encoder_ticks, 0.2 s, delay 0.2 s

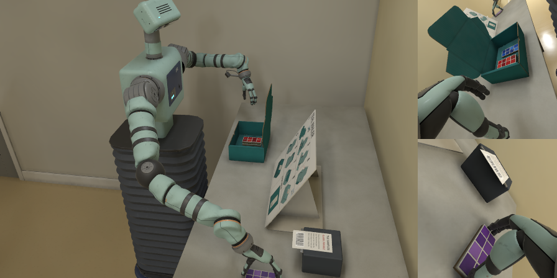R joints 21 59 -16 54 80 -45 -8, 486 -609 12, 1 -14 -99, 100 -5 1, 81, tips 13 -14 102, 18 87 105, 3 87 105. L joints -15 68 11 116 113 -75 -19, 328 386 131, 0 0 -100, -63 78 0, 64, tips 13 -1 105, 18 -77 106, 4 -78 105. Torso joints 347. Base. Camera 554 -1381 922, -22 84 -49, 98 21 -7
2285,2718,1862,2667,2953,1541,1960,81,13,-14,102,18,87,105,3,87,105,1883,2827,2170,3367,3331,1200,1834,64,13,-1,105,18,-77,106,4,-78,105,347,0,0,2048

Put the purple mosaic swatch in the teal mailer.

2286,2717,1862,2666,2953,1541,1959,69,12,6,106,18,73,108,3,80,106,1883,2827,2169,3368,3331,1200,1834,64,13,-1,105,18,-78,105,4,-78,105,347,0,0,2048
